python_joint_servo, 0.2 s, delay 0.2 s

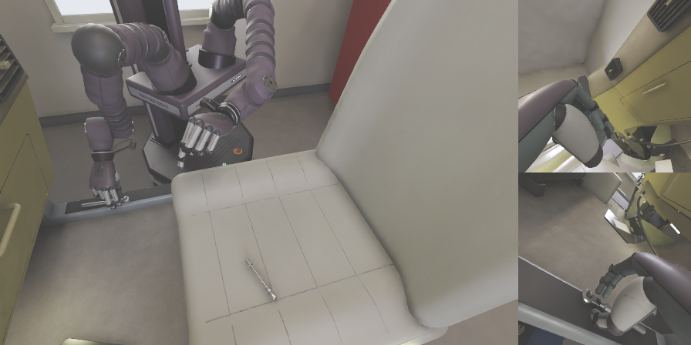R joints 44 49 -39 143 -25 -71 9, 137 -555 55, 1 -8 -100, 68 -73 7, 25, tips 15 22 139, 23 61 140, 7 62 140, -9 32 70, -22 32 62. L joints -39 73 8 59 104 39 -127, 480 -512 396, -2 -82 -57, -15 57 -81, 0, tips 22 -47 90, 16 -43 141, 6 -35 80, -9 -32 71, -22 -32 63. Torso joints 283. Camera 827 -776 820, -33 59 -74, 85 53 4
right.servo_j([0.772, 0.863, -0.675, 2.490, -0.437, -1.248, 0.155])
right.gripper.move(0.025)
right.move_thumb(0.015, 0.022, 0.139)
right.move_index(0.023, 0.061, 0.140)
right.move_middle(0.007, 0.062, 0.140)
right.move_ring(-0.009, 0.032, 0.070)
right.move_little(-0.022, 0.032, 0.062)
left.servo_j([-0.679, 1.265, 0.146, 1.027, 1.811, 0.676, -2.220])
left.gripper.move(0.000)
left.move_thumb(0.022, -0.047, 0.090)
left.move_index(0.016, -0.043, 0.141)
left.move_middle(0.006, -0.035, 0.080)
left.move_ring(-0.009, -0.032, 0.071)
left.move_little(-0.022, -0.032, 0.063)
torso.move(0.283)

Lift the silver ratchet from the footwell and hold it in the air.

right.servo_j([0.748, 0.809, -0.738, 2.440, -0.588, -1.050, 0.247])
right.gripper.move(0.029)
right.move_thumb(0.014, 0.017, 0.140)
left.servo_j([-0.679, 1.265, 0.146, 1.028, 1.811, 0.676, -2.220])
left.move_thumb(0.022, -0.046, 0.090)
left.move_middle(0.006, -0.035, 0.081)
